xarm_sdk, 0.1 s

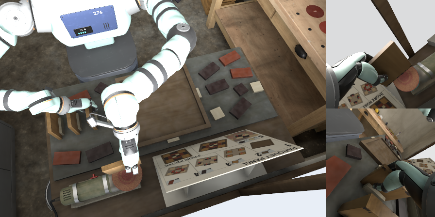R 364 -110 67, 0 10 -99, 3 99 10, 13, tips 13 27 105, 20 54 105, 5 52 105. L 657 3 249, 7 -7 -100, -100 -1 -6, 9, tips 13 -27 104, 20 -49 105, 5 -49 105. Base. Camera 779 40 861, -38 16 -91, 32 95 3
right.set_servo_cartesian([364.4, -109.9, 66.5, 174.2, 0.0, 178.3])
right.set_gripper_position(135)
right.move_thumb(12.8, 27.5, 105.0)
right.move_index(19.7, 53.6, 105.2)
right.move_middle(5.5, 52.1, 105.5)
left.set_servo_cartesian([656.6, 3.1, 248.8, -176.3, -3.8, -89.6])
left.set_gripper_position(95)
left.move_thumb(12.6, -27.2, 103.7)
left.move_index(19.9, -48.8, 105.2)
left.move_middle(5.4, -48.8, 105.1)
base.move(0.0, 0.0, 0.0)

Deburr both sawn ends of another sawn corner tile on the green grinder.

right.set_servo_cartesian([364.4, -109.7, 66.8, 174.3, 0.0, 178.3])
right.set_gripper_position(0)
right.move_thumb(12.7, 30.1, 104.8)
right.move_index(19.7, 49.6, 105.2)
right.move_middle(5.5, 51.6, 105.0)
left.set_servo_cartesian([669.6, -3.3, 215.5, -182.9, -0.1, -91.4])
left.set_gripper_position(0)
left.move_thumb(14.8, -42.3, 98.6)
left.move_index(18.5, -40.8, 102.5)
left.move_middle(4.5, -41.4, 101.6)
base.move(0.1, 0.0, 0.0)
